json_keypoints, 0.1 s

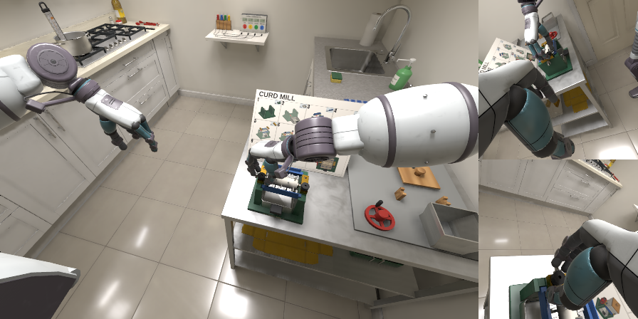R 496 2 1036, -1 0 -100, 66 75 -1, 36, tips 22 30 153, 33 86 155, 9 87 154. L 471 385 1132, 1 0 -100, -9 100 0, 50, tips 21 -9 153, 21 -106 155, 9 -54 92. Base. Camera 104 13 1546, 66 11 -75, 16 -99 0
{"right": {"points": [496.6, 1.7, 1156.1, 477.2, -19.7, 1036.2, 514.4, 22.7, 1035.9], "thumb": [22.3, 29.5, 153.1], "index": [33.2, 85.8, 154.7], "middle": [9.3, 86.7, 154.2]}, "left": {"points": [470.3, 384.3, 1252.3, 468.4, 419.8, 1132.4, 474.5, 349.7, 1132.2], "thumb": [21.3, -9.5, 153.1], "index": [21.4, -106.1, 154.8], "middle": [8.9, -54.3, 92.5]}, "base": [0.0, 0.0, 0.000]}

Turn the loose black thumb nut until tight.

{"right": {"points": [495.9, 0.6, 1155.0, 480.2, -23.3, 1035.0, 512.1, 24.4, 1035.1], "thumb": [20.3, 28.5, 153.1], "index": [33.1, 86.2, 154.6], "middle": [9.3, 86.5, 154.2]}, "left": {"points": [470.8, 384.1, 1252.6, 468.8, 419.7, 1132.7, 475.0, 349.6, 1132.4], "thumb": [21.5, -9.4, 153.2], "index": [21.4, -105.9, 154.8], "middle": [8.9, -54.3, 92.6]}}
